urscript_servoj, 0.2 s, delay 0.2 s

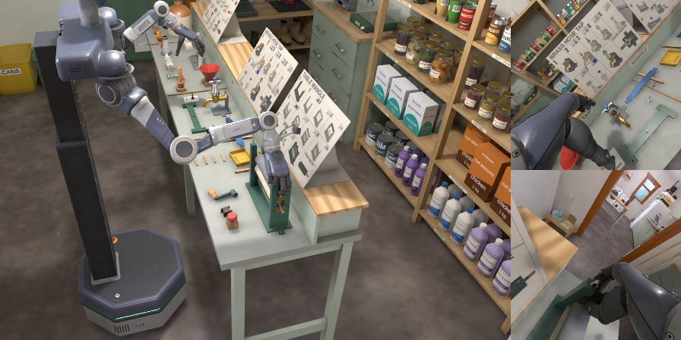R joints 39 57 -51 56 3 -95 86, 579 -472 189, 1 -2 -100, 3 -100 2, 24, tips 14 28 124, 23 67 125, 6 67 125, -10 42 56, -22 42 51. L joints 87 59 -56 98 72 -89 -19, 431 437 319, 0 0 -100, -97 26 0, 96, tips 15 12 123, 21 -106 124, 4 -106 125, -13 -107 122, -28 -104 102. Torso joints 695. Base. Camera 102 -1661 1243, 24 76 -61, 96 -29 2
servoj([0.6810, 0.9942, -0.8945, 0.9746, 0.0468, -1.6601, 1.4970]) # right
rq_move(191) # right
set_thumb([0.014, 0.028, 0.124]) # right
set_index([0.023, 0.067, 0.125]) # right
set_middle([0.006, 0.067, 0.125]) # right
set_ring([-0.010, 0.042, 0.056]) # right
set_little([-0.022, 0.042, 0.051]) # right
servoj([1.5159, 1.0352, -0.9721, 1.7105, 1.2611, -1.5450, -0.3386]) # left
rq_move(0) # left
set_thumb([0.015, 0.012, 0.123]) # left
set_index([0.021, -0.106, 0.124]) # left
set_middle([0.004, -0.106, 0.125]) # left
set_ring([-0.013, -0.107, 0.122]) # left
set_little([-0.028, -0.104, 0.102]) # left
set_torso([0.695])
set_base([0.000, 0.000, 0.0000])

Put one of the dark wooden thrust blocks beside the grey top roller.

servoj([0.6803, 0.9923, -0.8947, 0.9714, 0.0453, -1.6576, 1.4978]) # right
rq_move(230) # right
set_thumb([0.014, 0.036, 0.122]) # right
set_index([0.022, 0.063, 0.124]) # right
set_middle([0.006, 0.062, 0.123]) # right
set_little([-0.021, 0.041, 0.052]) # right
set_base([0.000, 0.000, 0.0001])
